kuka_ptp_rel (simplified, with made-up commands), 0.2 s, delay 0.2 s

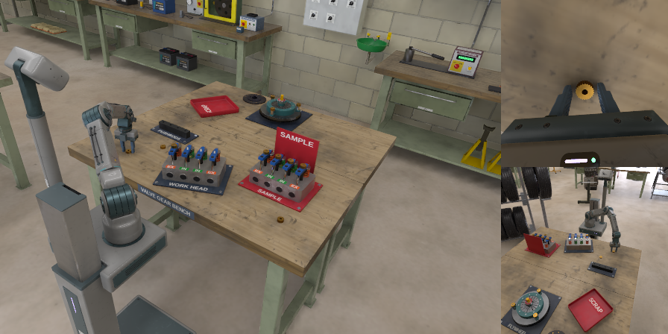R joints -62 56 -33 67 30 65 6, 511 461 979, -1 -1 -100, 39 -92 0, 42. Torso joints 591. Base. Camera -642 -957 2050, 73 41 -55, 53 -85 6

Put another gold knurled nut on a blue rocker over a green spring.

PTP_REL {A1 0.03, A2 0.05, A3 0.01, A4 -0.09, A5 0.00, A6 0.04, A7 0.02}
GRIP(16.1)
